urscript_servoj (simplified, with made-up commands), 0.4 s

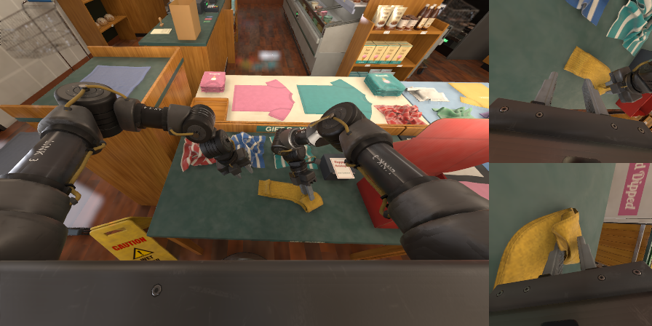R joints 80 2 -143 62 -81 37 20, 418 -280 840, -62 -38 -69, -59 -36 72, 24. L joints 86 17 -104 108 -51 -13 7, 470 -1 951, 9 -41 -91, 19 -89 42, 43. Torso joints 816. Base. Head 0 54. Camera 123 0 1502, 58 0 -81, 0 -100 0
right: servoj([1.3996, 0.0411, -2.4905, 1.0851, -1.4191, 0.6406, 0.3473])
right: rq_move(200)
left: servoj([1.4980, 0.3025, -1.8175, 1.8831, -0.8977, -0.2252, 0.1304])
left: rq_move(154)
set_torso([0.816])
set_base([0.000, 0.000, 0.0000])
set_head([-0.0008, 0.9500])

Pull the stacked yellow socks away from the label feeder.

right: servoj([1.5046, 0.1398, -2.4018, 1.2928, -1.3117, 0.5243, 0.5010])
left: servoj([1.5000, 0.3011, -1.8167, 1.8842, -0.8998, -0.2246, 0.1337])
set_torso([0.815])
set_base([0.000, 0.000, 0.0001])
set_head([-0.0018, 0.9490])
